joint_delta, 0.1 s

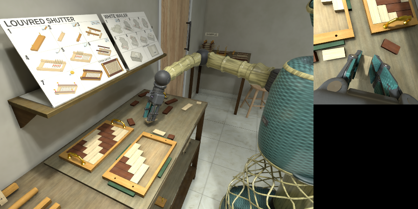R joints 96 45 85 109 84 68 25, 771 -93 73, 28 24 -93, 66 -75 1, 32. Torso joints 523. Camera 617 797 634, 11 -87 -47, -99 -13 0

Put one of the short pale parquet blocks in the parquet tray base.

R496452507492501498500469 T498
